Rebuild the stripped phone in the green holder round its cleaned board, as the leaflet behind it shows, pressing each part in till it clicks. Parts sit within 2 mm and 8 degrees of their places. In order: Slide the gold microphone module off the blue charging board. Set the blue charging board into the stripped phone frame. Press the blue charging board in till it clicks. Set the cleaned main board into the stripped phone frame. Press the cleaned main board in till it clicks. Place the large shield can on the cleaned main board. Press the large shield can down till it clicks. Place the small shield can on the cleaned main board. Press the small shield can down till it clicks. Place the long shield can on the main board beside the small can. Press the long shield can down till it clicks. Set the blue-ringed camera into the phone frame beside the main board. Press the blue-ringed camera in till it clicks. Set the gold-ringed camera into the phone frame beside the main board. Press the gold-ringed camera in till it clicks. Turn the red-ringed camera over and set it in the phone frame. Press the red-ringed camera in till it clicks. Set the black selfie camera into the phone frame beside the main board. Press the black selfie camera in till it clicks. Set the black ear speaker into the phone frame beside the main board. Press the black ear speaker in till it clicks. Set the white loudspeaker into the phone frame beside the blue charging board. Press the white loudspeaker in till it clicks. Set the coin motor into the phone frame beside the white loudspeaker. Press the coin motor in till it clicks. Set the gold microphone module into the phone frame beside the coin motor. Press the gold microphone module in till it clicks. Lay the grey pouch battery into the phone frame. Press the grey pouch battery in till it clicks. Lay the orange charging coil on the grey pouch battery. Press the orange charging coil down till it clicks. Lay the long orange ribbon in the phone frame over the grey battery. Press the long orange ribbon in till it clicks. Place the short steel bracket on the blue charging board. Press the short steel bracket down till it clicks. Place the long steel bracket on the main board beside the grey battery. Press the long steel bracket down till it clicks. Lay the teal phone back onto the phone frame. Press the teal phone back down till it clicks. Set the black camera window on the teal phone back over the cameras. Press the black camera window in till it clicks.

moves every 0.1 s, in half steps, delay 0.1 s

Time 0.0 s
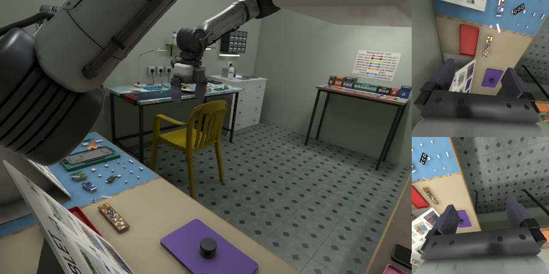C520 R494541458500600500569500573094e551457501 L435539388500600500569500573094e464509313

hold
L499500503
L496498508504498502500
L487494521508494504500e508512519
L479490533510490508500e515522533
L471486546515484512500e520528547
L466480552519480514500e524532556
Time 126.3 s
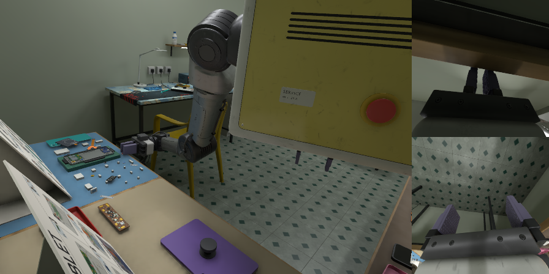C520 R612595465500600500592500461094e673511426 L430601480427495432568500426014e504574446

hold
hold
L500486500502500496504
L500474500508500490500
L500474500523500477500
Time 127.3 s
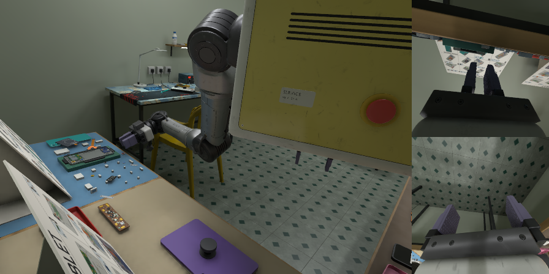C520 R612595465500600500592500461094e673511426 L431595480434545439568500426018e518571450

L503504501542500455500
L501506502543500454500
L501508502543500454500
L501510502543500454500
L501512502542500452500
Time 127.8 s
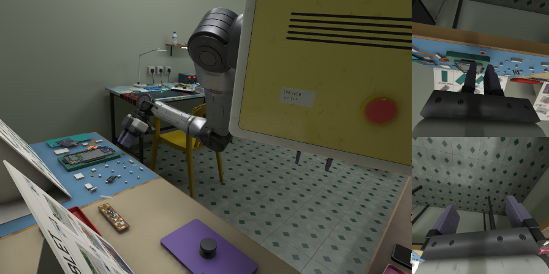C520 R612595465500600500592500461094e673511426 L431596480462586466568500426018e519565458

L501512502542500455500
L501510502536500461500
L501508502529500468500
L501506502519500478500
L500504500511500488500
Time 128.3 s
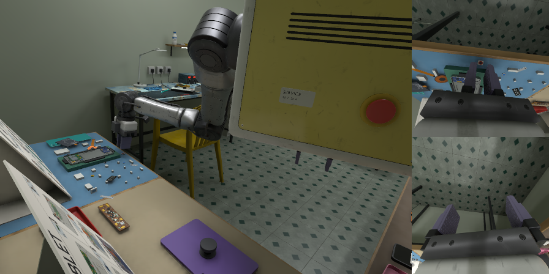C520 R612595465500600500592500461094e673511426 L431599481496600497568500426018e512560464

L500502500505500494500
hold
hold
L500510500
L502522499
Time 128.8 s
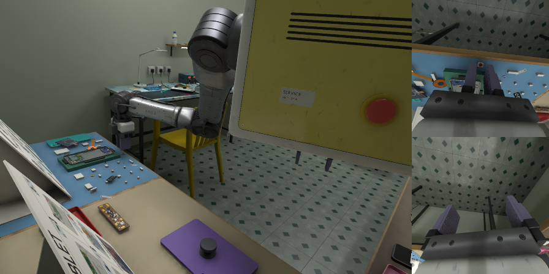C520 R612595465500600500592500461094e673511426 L431599481500600500568500426018e511559465

L502526499e503502498
L502524499
L501518502
L500514500
L500508500
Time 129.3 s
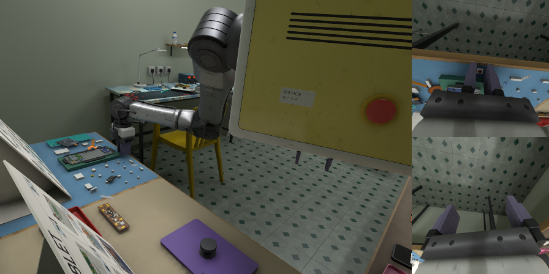C520 R612595465500600500592500461094e673511426 L432605481500600500568500426018e511560464

L500504500
L501502502
L500502500500500500491
hold
hold
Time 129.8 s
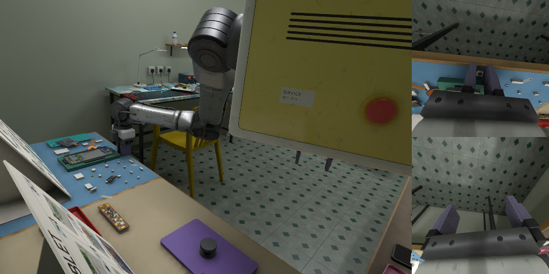C520 R612595465500600500592500461094e673511426 L432606481500600500568500426018e511561463

hold
hold
hold
L499480498
L493462493500498500500
L469452473
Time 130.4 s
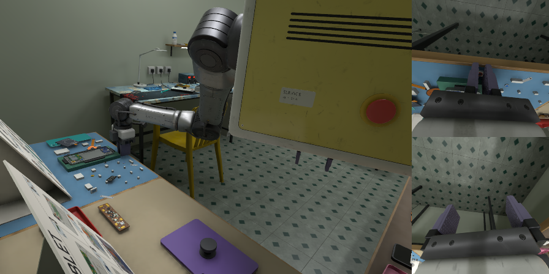C520 R612595465500600500592500461094e673511426 L432604480500600500568500426011e511560464

L444456449500496500500
L428468430e433502494
L423480426500496500500e427502489
L423494426500496500500e425506478
L424500428500496500500e423508472
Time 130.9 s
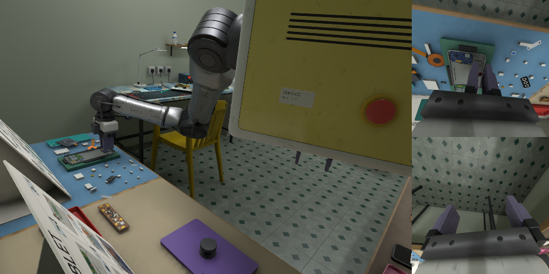C520 R612595465500600500592500461094e673511426 L416595466500600500570500429011e495560462

L436506437e436506473
L449508450498498501500
L469506468500498500500
L482504481500498500500
L492502491
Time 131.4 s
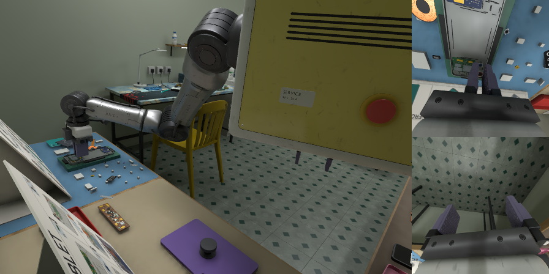C520 R612595465500600500592500461094e673511426 L402597452500600500572500430011e483562456

hold
hold
L500500500
L500502500
L500508500
L500514500
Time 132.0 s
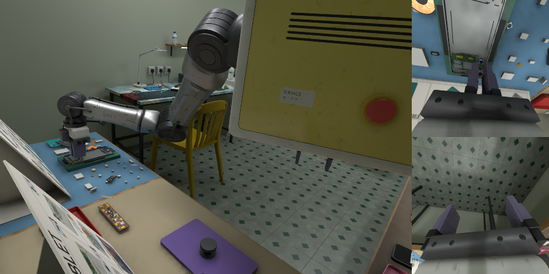C520 R612595465500600500592500461094e673511426 L401597452500600500572500430011e482562456

L500516500
L500514500
L500512500
L500508500
L500504500
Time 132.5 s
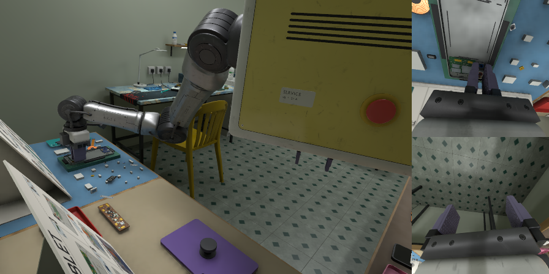C520 R612595465500600500592500461094e673511426 L402601452500600500572500430011e483563455

L500502500500500500503
hold
hold
L500498500
L500496500
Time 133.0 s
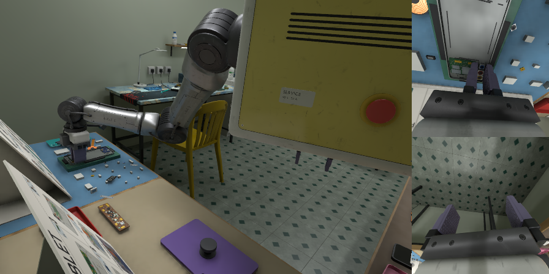C520 R612595465500600500592500461094e673511426 L401601452500600500572500430014e483563455

L500496500
hold
hold
hold
L498500497500500500486
L496500493
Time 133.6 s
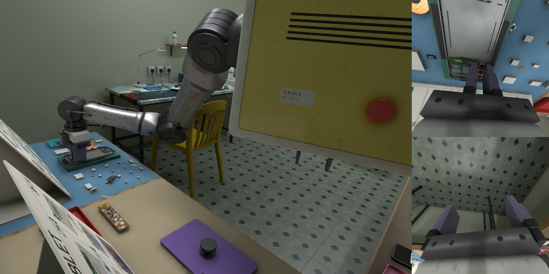C520 R612595465500600500592500461094e673511426 L401601452500600500572500430014e483563455

hold
hold
L500502500
L500506500
L500508500
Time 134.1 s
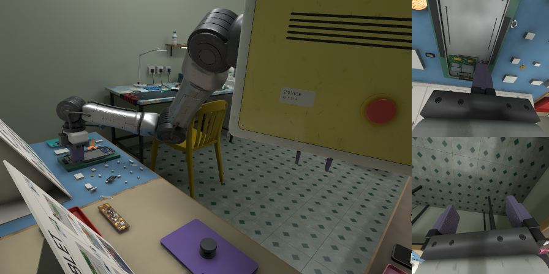C520 R612595465500600500592500461094e673511426 L401601451500600500572500430000e482563454

L500512500
L500516500
L500520500
hold
hold
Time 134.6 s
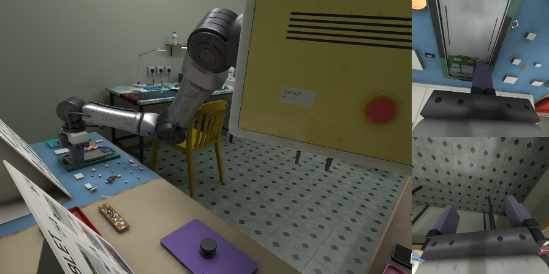C520 R612595465500600500592500461094e673511426 L401601451500600500572500430000e482563454

L500508500
L503498501500498500524
L508490502498486504500e511492517
L515482504496470505500
L526482509492452506500
L533484509489440505500
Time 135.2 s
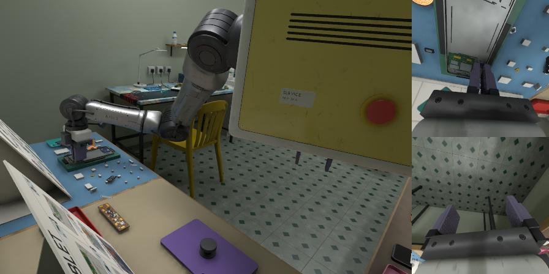C520 R612595465500600500592500461094e673511426 L404598452498600497584500446016e486561459

L538488510486432505500
L538490510486430505500
L537494511485432503500e529470536
L536496510486432500500
L536500510487432499500
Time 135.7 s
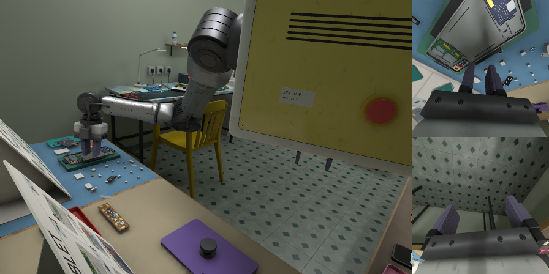C520 R612595465500600500592500461094e673511426 L414596454501599484600500506024e494554468

L536504510486432497500
L537506511487432495500
L534508511488432493500
L530506509491442494500
L523508506491454494500
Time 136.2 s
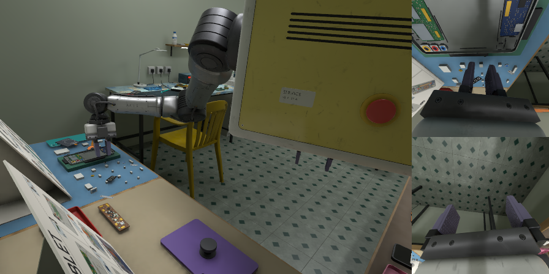C520 R612595465500600500592500461094e673511426 L423597457517596478579500561024e496548473

L515508504495470496500
L509508503498484497500
L504506502
L500504500500498500500
hold
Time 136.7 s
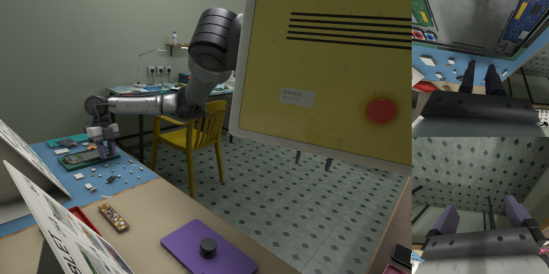C520 R612595465500600500592500461094e673511426 L425599458522595478569500572024e495546474

hold
L500510500
L500518500
L502522499
L500520500
L500516500
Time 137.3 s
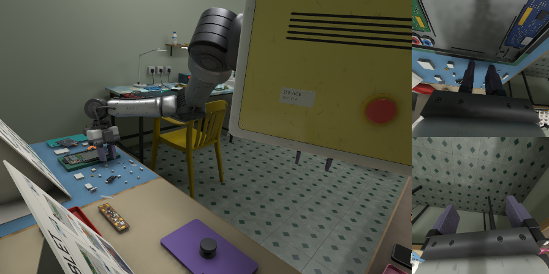C520 R612595465500600500592500461094e673511426 L425603458522595479569500572024e495548473

L500510500
L500506500
L500506500
L501504502
L503500505
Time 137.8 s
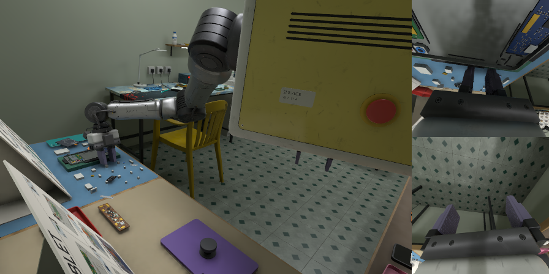C520 R612595465500600500592500461094e673511426 L425605458522595478569500572024e495549472

L507500507
L508500509
L510500510
L510500510
L510500510
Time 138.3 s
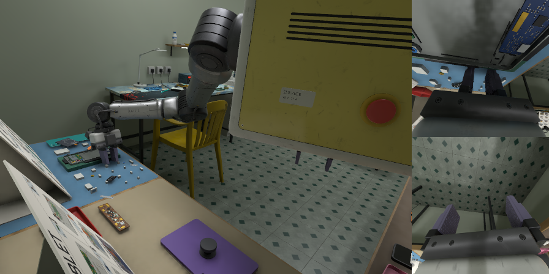C520 R612595465500600500592500461094e673511426 L427605460522595479569500572024e497548473

L510500510
L510500510
L508500509
L506500505
L504500502
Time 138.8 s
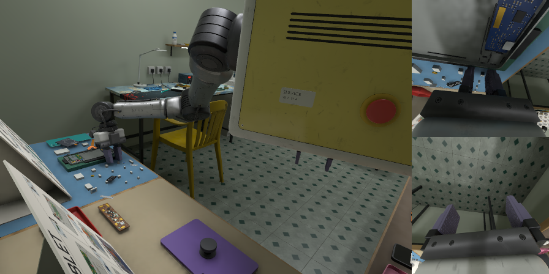C520 R612595465500600500592500461094e673511426 L429605462522595479569500572024e499548474

L499502498
L494502495
L493500493
hold
L498500497
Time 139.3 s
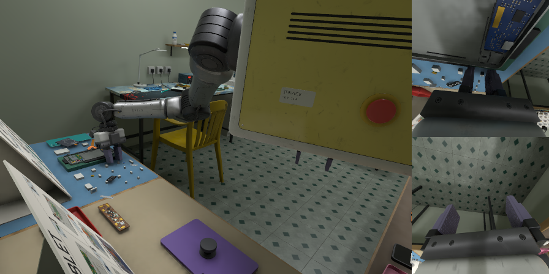C520 R612595465500600500592500461094e673511426 L428605462522595479569500572024e499548473

hold
hold
hold
L499500498500500500491
hold
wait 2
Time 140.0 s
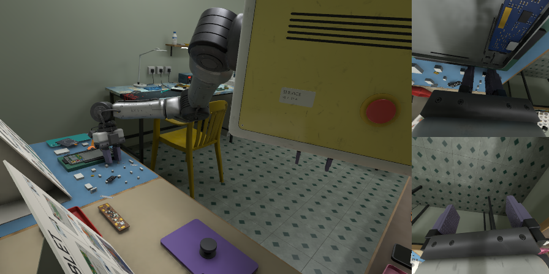C520 R612595465500600500592500461094e673511426 L428605461522595479569500572020e499548473

hold
hold
L500500500500500500492
hold
hold
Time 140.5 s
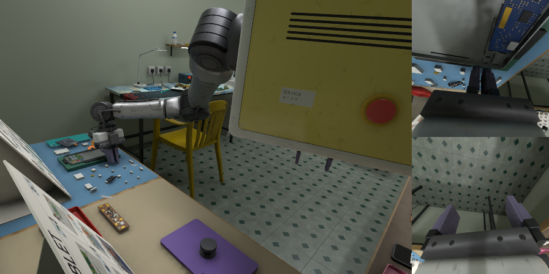C520 R612595465500600500592500461094e673511426 L428605461522595479569500572007e499548473

hold
hold
hold
L500484500
L497468499500494500500
L481458496500474500500
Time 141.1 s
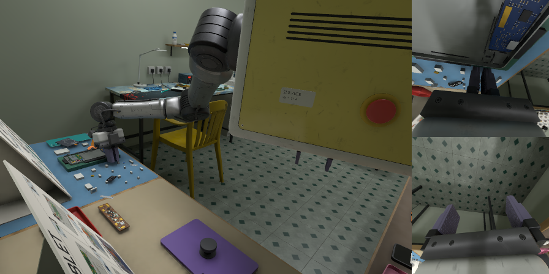C520 R612595465500600500592500461094e673511426 L428603461522595479569500572007e499547474

L464458490500452500500
L454466490500440500500
L454478490500436500500
L456488489499436498500e433464502
L456492489500438500500e437464499
